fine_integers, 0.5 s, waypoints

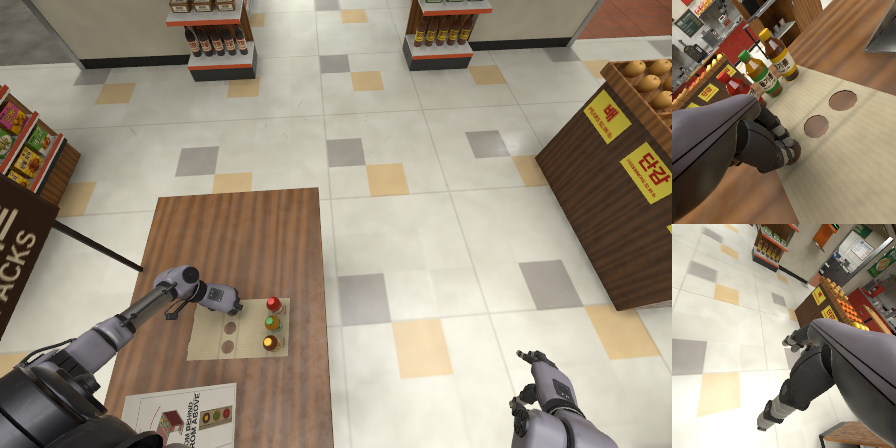R 423 -356 198, 0 0 -100, 100 0 0, 96, tips 15 -12 123, 26 105 124, 5 106 125, -16 106 122, -40 102 103. L 201 423 18, 0 -1 -100, -34 94 -1, 1, tips 15 -39 124, 21 -56 126, 5 -55 125, -11 -40 65, -27 -38 59. Base. Head 30 62. Camera 216 32 960, 41 23 -88, 50 -87 0
42335,-35568,19827,22202,22207,-14,9600,1501,-1203,12307,2592,10542,12444,500,10633,12532,-1610,10618,12174,-3972,10202,10319,20112,42302,1801,5336,-30938,88,128,1519,-3946,12366,2121,-5607,12565,500,-5542,12509,-1132,-3999,6503,-2707,-3771,5924,0,0,0,5222,10807

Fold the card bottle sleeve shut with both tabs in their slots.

42307,-35543,19809,22209,22217,-6,9600,1499,-1201,12307,2592,10539,12445,500,10631,12533,-1610,10615,12175,-3972,10200,10320,20817,42478,1237,5338,-30928,28,459,1498,-3731,12418,2127,-5648,12609,500,-5672,12571,-1132,-4008,6615,-2709,-3778,5999,0,0,0,5216,10807
